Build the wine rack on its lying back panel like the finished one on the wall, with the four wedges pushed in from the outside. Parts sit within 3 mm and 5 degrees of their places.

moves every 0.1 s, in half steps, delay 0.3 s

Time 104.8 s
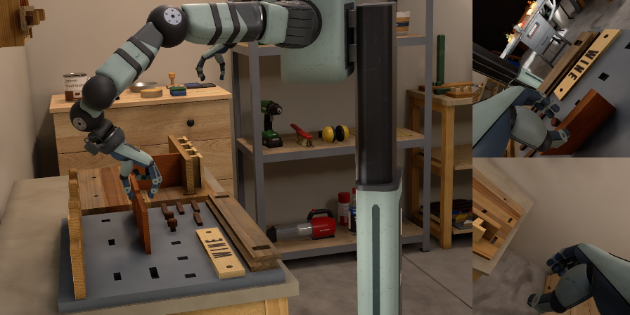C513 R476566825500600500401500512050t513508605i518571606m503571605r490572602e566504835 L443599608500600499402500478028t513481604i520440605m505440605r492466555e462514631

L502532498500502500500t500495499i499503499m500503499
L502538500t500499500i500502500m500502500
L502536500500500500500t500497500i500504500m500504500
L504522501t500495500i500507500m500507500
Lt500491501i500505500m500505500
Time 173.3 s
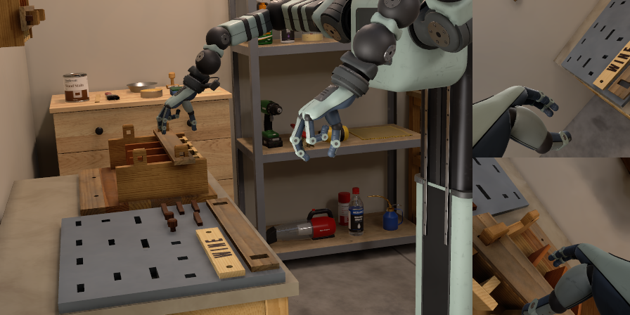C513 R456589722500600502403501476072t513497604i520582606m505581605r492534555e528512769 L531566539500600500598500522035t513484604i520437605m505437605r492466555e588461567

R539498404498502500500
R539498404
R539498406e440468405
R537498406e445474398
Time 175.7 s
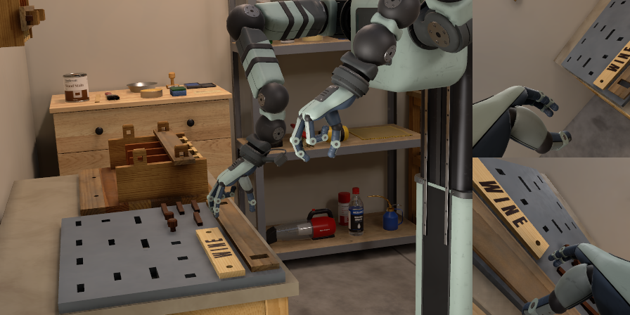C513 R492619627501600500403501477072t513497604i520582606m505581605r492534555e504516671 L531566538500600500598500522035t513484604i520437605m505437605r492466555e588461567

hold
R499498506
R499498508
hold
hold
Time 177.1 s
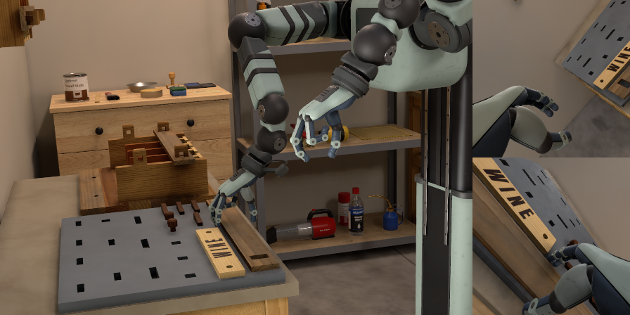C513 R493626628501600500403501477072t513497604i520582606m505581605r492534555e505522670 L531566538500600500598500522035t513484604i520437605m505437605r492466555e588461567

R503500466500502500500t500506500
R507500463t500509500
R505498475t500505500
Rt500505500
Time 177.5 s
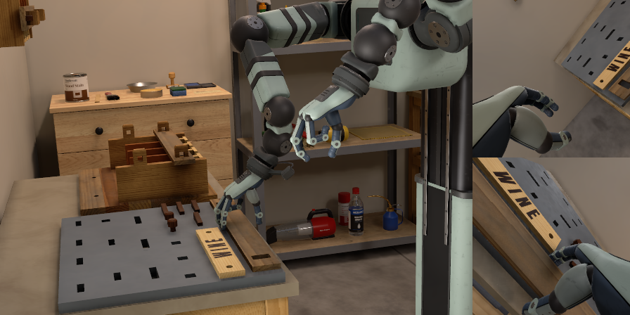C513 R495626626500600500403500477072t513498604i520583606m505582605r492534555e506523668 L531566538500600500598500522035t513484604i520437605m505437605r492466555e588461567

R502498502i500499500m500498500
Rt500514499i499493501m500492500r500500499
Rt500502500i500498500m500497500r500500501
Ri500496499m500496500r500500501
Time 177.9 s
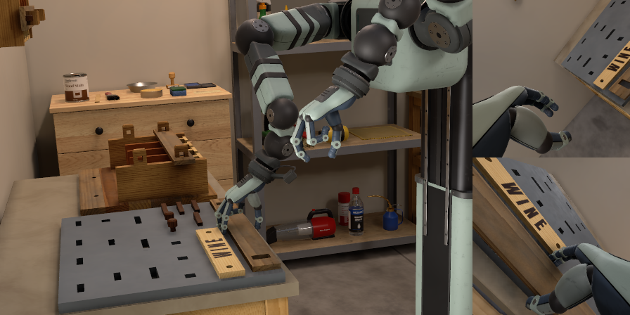C513 R496626620501600500402501478064t513506604i520583606m505582605r492534555e509525664 L531566538500600500598500522035t513484604i520437605m505437605r492466555e588461567

R502498502t500497500i500495499m501500500
Ri500491500
Rt500509500i500498501m500496500r500500499
R502496502t501523496i499493501m499489499r500500497
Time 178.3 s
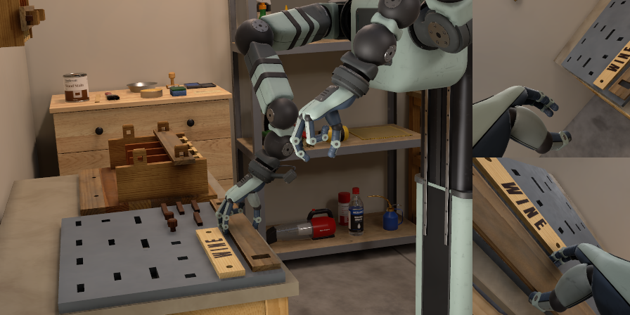C513 R496626620501600500402501478056t513510604i520579606m505578605r492534556e509525664 L531566538500600500598500522035t513484604i520437605m505437605r492466555e588461567

R502488502t502535491i499487500m499483498
R500480502i499483499m500483497
R500474502i499482499m500482497r500500498
R501472504t502527493i499484499m500484497r500500498
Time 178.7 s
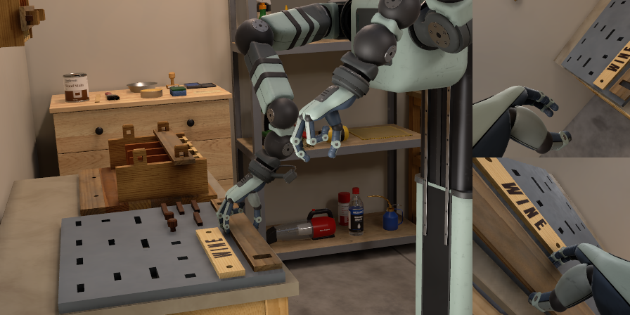C513 R496626620501600500402501478052t513512605i520576606m505576605r492534555e509525664 L531566538500600500598500522035t513484604i520437605m505437605r492466555e588461567

R501470504t502522495i499489500m500487498r500500498
R502468502t501517497i499493500m500491499r500500498
R502480502t501512498i500495500m500493499r500500498
Rt501509499i500497500m500495500r500500498
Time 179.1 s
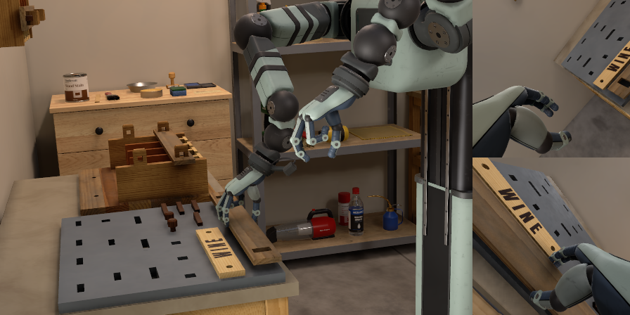C513 R496621620501600500402501478050t513513605i520575606m505575605r492534552e508521665 L531566538500600500598500522035t513484604i520437605m505437605r492466555e588461567

R502498502t500506499i500498500m500496500r500501498
Rt500508499i500496500m500495500
R502494502t500513498i499493500m500492499
R502472502t501519497i499490500m500489499r500501499
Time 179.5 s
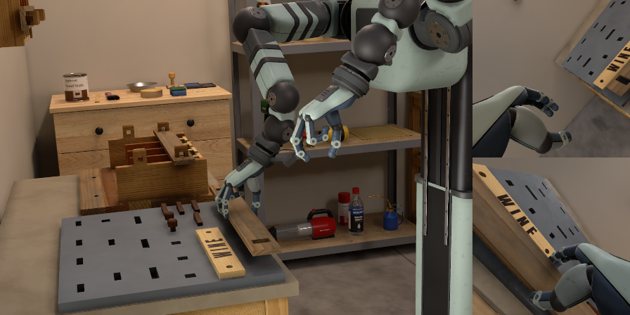C513 R496617620501600500402501478052t513512605i520576606m506576605r492534550e508518665 L531566538500600500598500522035t513484604i520437605m505437605r492466555e588461567

R502444502t501522496i499489500m500488499
R499418504
R496406512t501520496r499501499e492434527
R486408530t501519497i499491500m499490499e483436550
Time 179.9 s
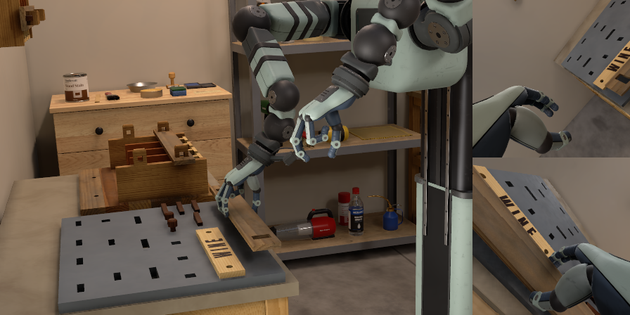C513 R496615620501600500402501478051t513512604i520576605m506576605r492535548e507516666 L531566538500600500598500522035t513484604i520437605m505437605r492466555e588461567

R473420553t501518497
R460446571500498500500t501516497i500492500m500491499
R452472584t501515498i500493500m500492499
R448486590t501514498
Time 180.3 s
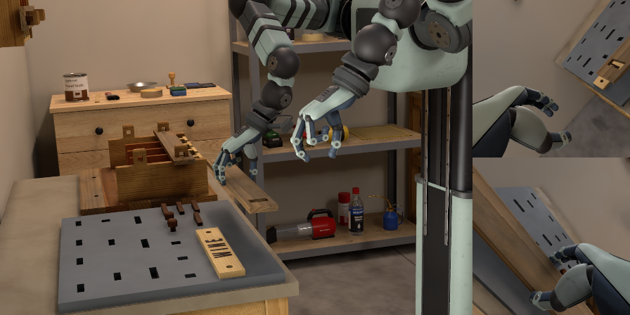C513 R494594624501600500402501478051t513512605i520575605m505575605r491536547e504499676 L531566538500600500598500522035t513484604i520437605m505437605r492466555e588461567

R448494590
R450498590t501513498i499494500m500493499
R450498590e494510608
R448498590t501514498
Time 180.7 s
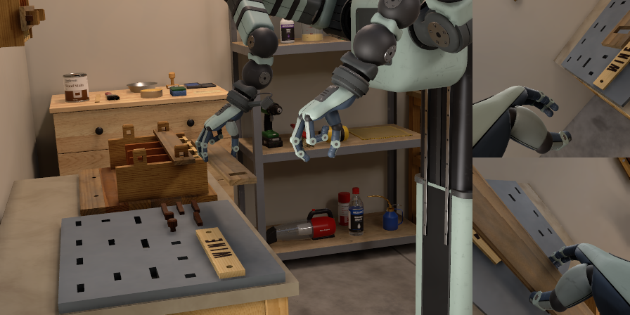C513 R484589640501600500403501478051t513512605i520575605m505575605r491536547e500494692 L531566538500600500598500522035t513484604i520437605m505437605r492466555e588461567

R448500590t501516497i500493500m500492499
R448498590i500492500m500491499
R448498588t501517497
R448498588
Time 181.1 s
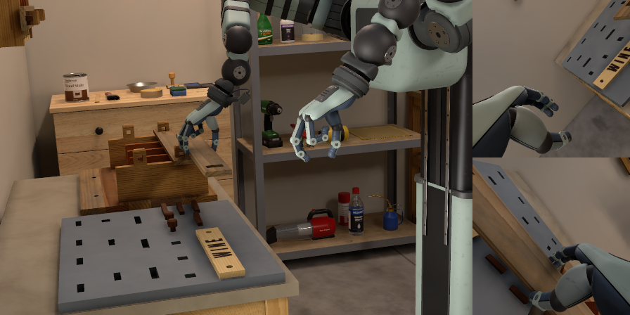C513 R470589662501600501403501478051t513512604i519576605m505575605r491536547e499495722 L531566538500600500598500522035t513484604i520437605m505437605r492466555e588461567

R450500588t500516498
R448498588
R448498588t500514498i500493500m500492499e528524558
R446498590500498500500t501513498i500494500m500493499
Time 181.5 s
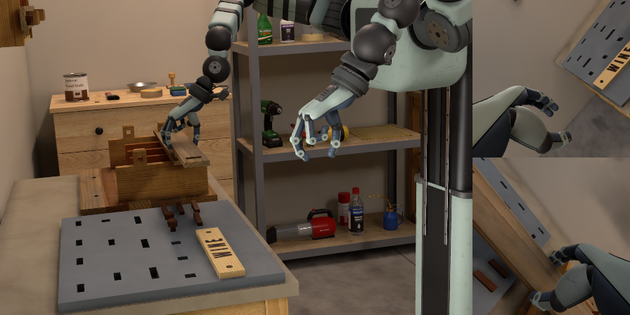C513 R460589679501600501403501478051t513512604i520575605m505575605r491536547e504497736 L531566539500600500598500522035t513484604i520437605m505437605r492466555e588461567

R448500590
R448498588
R448498586
R448496588t501514498
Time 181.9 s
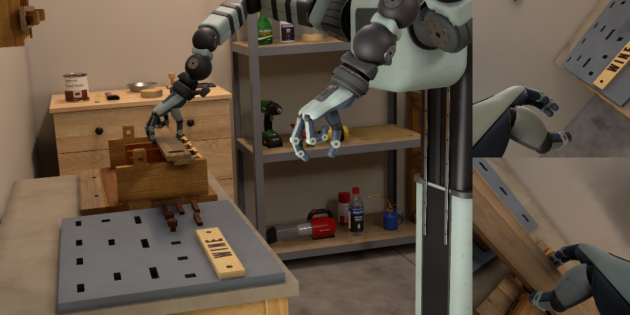C513 R447589699501600501403501477051t513511604i520575605m506575605r491536547e510502750 L531566539500600500598500522035t513484604i520437605m505437605r492466555e588461567

R448498588
R448498586
R450498584
R456498575
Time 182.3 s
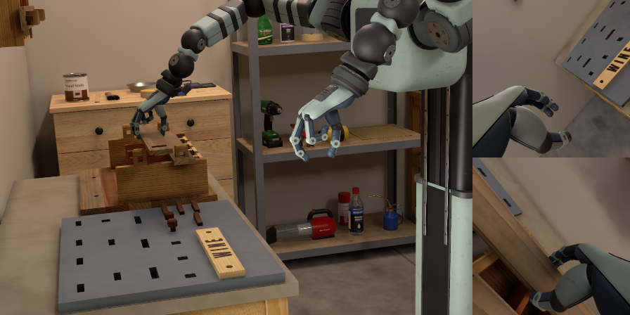C513 R433589721501600501403501476051t513511604i520575605m506575605r491536547e512505754 L531566539500600500598500522035t513484604i520437605m505437605r492466555e588461567

R463498566
R479496538
hold
hold
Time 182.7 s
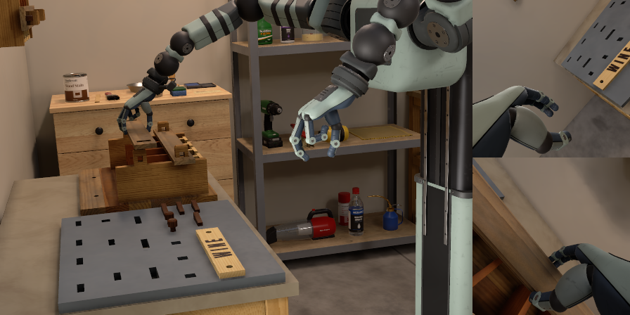C513 R423589737501600501403501476051t513511604i520575605m506575605r491536547e510508751 L531566539500600500598500522035t513484604i520437605m505437605r492466555e588461567

hold
R504496501
hold
R504502499
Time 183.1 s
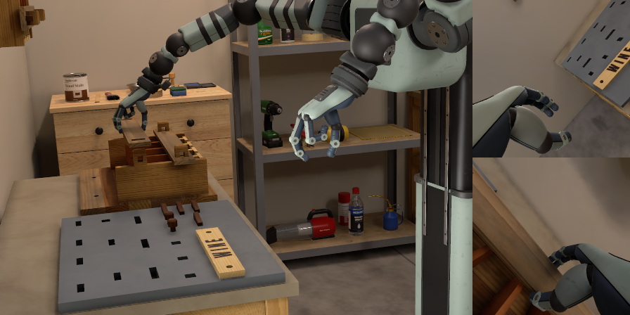C513 R420589742500600501403501476051t513511604i520575605m506575605r491536547e508509750 L531566539500600500598500522035t513484604i520437605m505437605r492466555e588461567

R504510499502502500500
R504516499504502501500
R504516499
R504518499
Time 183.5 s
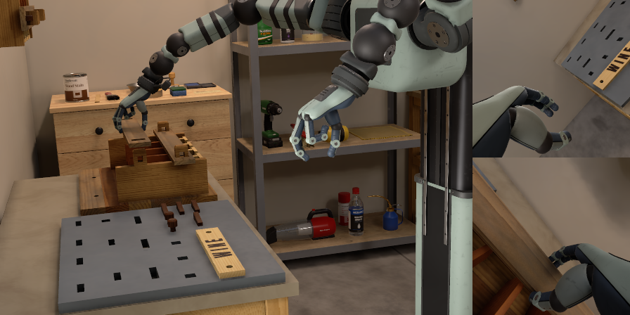C513 R420590742500600501403501476051t513511604i520575605m506575605r491536547e508510749 L531566539500600500598500522035t513484604i520437605m505437605r492466555e588461567

R502520498
R502526500
R502526500
R504526499
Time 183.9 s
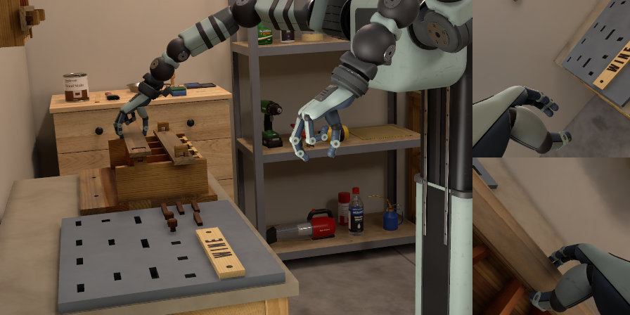C513 R420594742500600503403501477051t513511604i520575605m506575605r491536547e507511749 L531566539500600500598500522035t513484604i520437605m505437605r492466555e588461567

R504526499
R504520501
hold
R504504501
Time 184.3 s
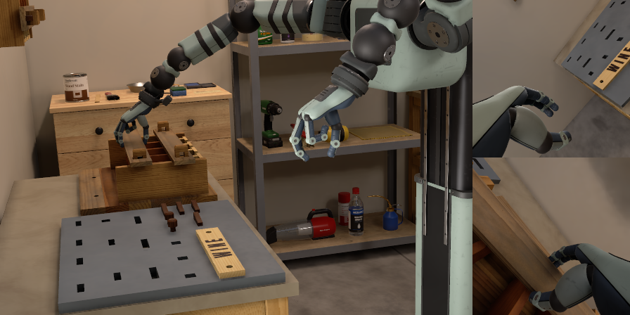C513 R420600742500600503403501477051t513511604i520575605m506575605r491536547e506515747 L531566539500600500598500522035t513484604i520437605m505437605r492466555e588461567

hold
hold
R504502501t500508499i499497500m500496500
R504498501t499500500i500500501m500500501
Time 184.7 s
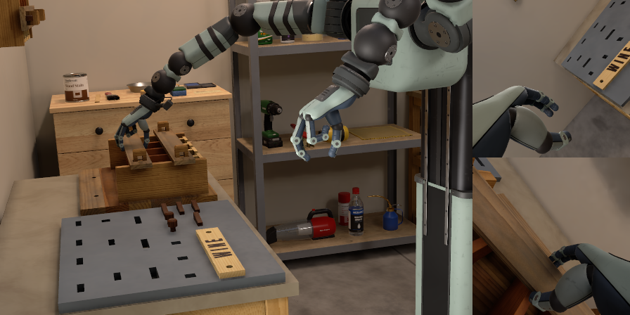C513 R420602741500600503403500477051t513511604i520575605m506575605r491536547e505517746 L531566539500600500598500522035t513484604i520437605m505437605r492466555e588461567

Rt500499500i500501500m500501500
hold
Rt500499500i500501500m500501500
R504494501i500501500m500501500
R504478499t500495500i500505500m500505500
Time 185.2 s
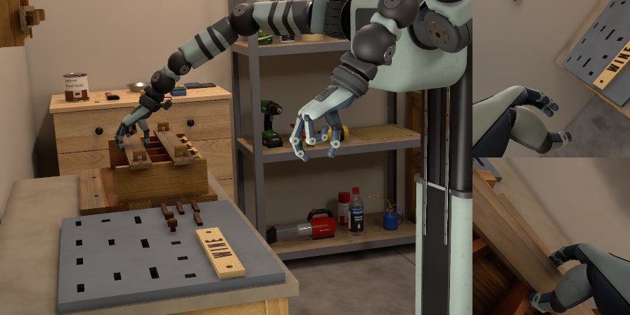C513 R420602742500600503403501477055t513509604i520577605m506577605r491536547e506517746 L531566539500600500598500522035t513484604i520437605m505437605r492466555e588461567

R504460499t500489500i500507500m500508500r500499504
R504452499t500489500
R504454499i500502500m500503500r500499504e507482509
R502472498i500498500m499499500r501499504
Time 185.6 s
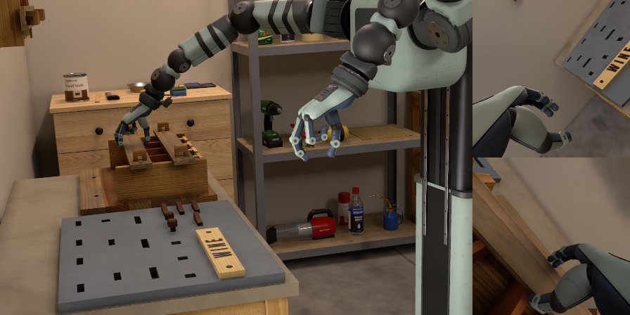C513 R421598742500600503403501477064t513505604i520582605m506581605r491536547e506514748 L531566539500600500598500522035t513484604i520437605m505437605r492466555e588461567

R502490500r501499504
Ri500498500m500497500r500499504
Rm500498500
hold
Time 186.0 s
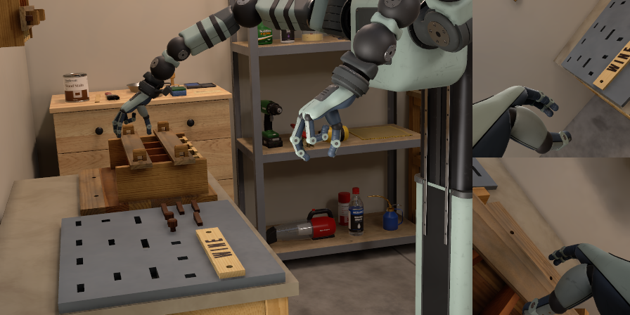C513 R421592742500600503403501477073t513498604i520583605m505584605r491535552e508511749 L531566539500600500598500522035t513484604i520437605m505437605r492466555e588461567

hold
R504496497
R505496495
R504496497
hold
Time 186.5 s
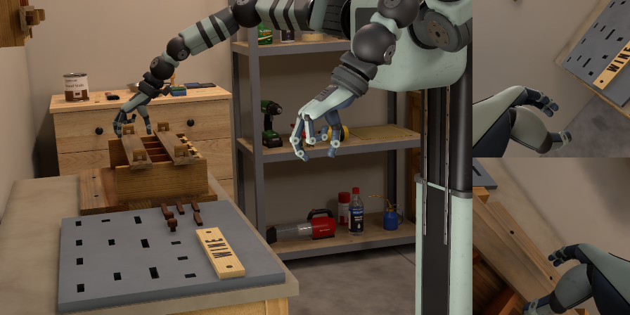C513 R421592741500600503403501477072t513497604i520581605m505582605r491534555e508511749 L531566539500600500598500522035t513484604i520437605m505437605r492466555e588461567

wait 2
B500500504
B500500514
B501501526
B501502537
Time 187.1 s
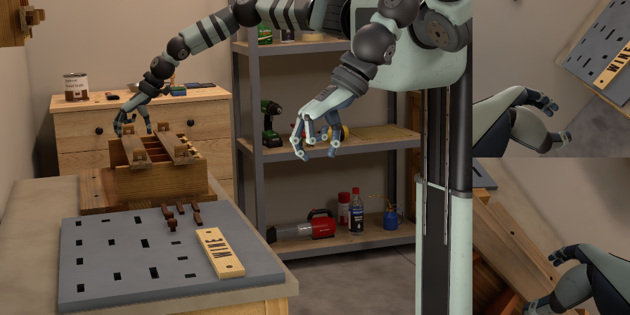C513 R421592741500600503403501477072t513497604i520581605m505582605r491534555e508511749 L531566539500600500598500522035t513484604i520437605m505437605r492466555e588461567

B501502546
B501502555
B501502563
B501503569
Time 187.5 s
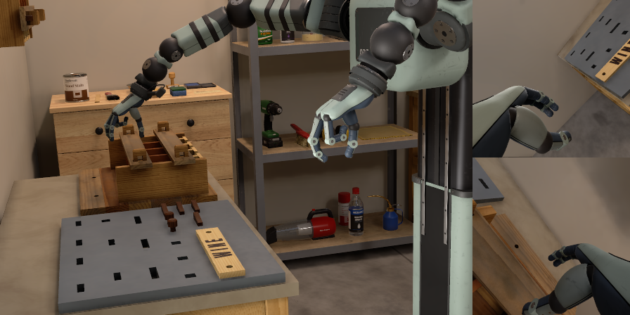C513 R416592728500600503405501470072t513497604i520581605m505582605r491534555e502511742 L540565533500600499596500529035t513484604i520437605m505437605r492466555e595461565

B501503573
B501503575
B501503577
B501503577
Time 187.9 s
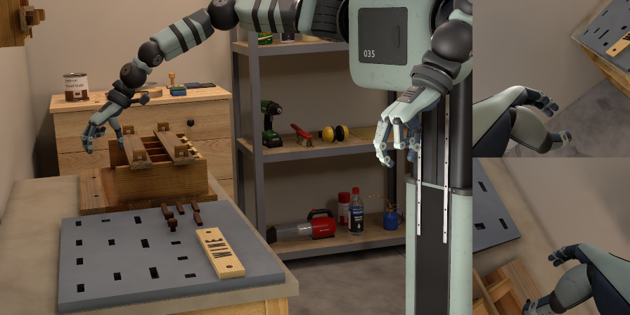C513 R407592683499600503413501450072t513497604i520581605m505582605r491534555e487511713 L570566521500600500587500549035t513484604i520437605m505437605r492466555e620461564

B501503573
B501503569
B501502563
B501502556
